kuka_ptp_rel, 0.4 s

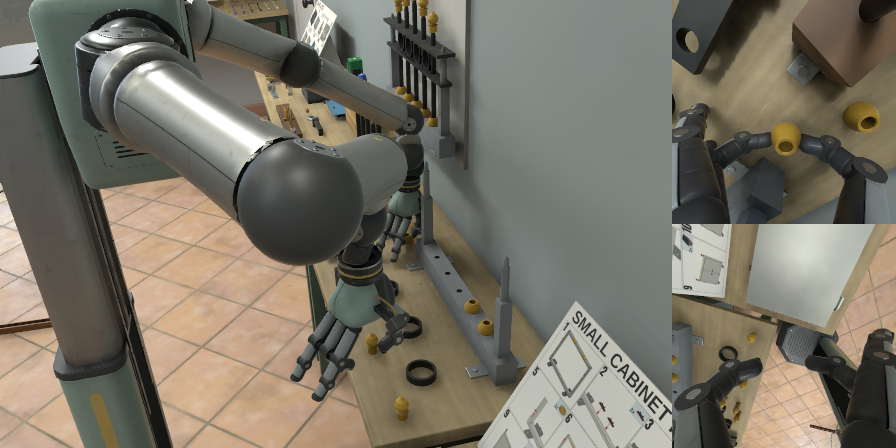R joints 81 69 -107 136 -73 -21 -48, 317 -296 998, 0 0 -100, -93 -37 0, 44, tips 0 -32 129, 23 96 135, 0 30 131, -23 102 129. L joints 59 30 -92 43 -60 -3 -41, 565 336 794, -5 -3 -100, 79 61 -5, 25, tips 0 24 128, 23 -86 141, 0 -19 130, -23 -86 141. Torso joints 910. Base. Camera 178 -1009 1618, 14 87 -48, 98 -20 -8

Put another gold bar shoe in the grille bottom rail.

R: PTP_REL {A1 -0.02, A2 0.01, A3 0.01, A4 -0.24, A5 0.09, A6 0.12, A7 -0.25}
R: GRIP(44.0)
L: PTP_REL {A1 -0.59, A2 10.10, A3 0.64, A4 26.70, A5 -2.10, A6 -8.87, A7 12.92}
L: GRIP(10.2)
L: SET_index({index_x 0.0, index_y 4.7, index_z 2.7})
L: SET_ring({ring_x 0.0, ring_y 4.7, ring_z 2.7})
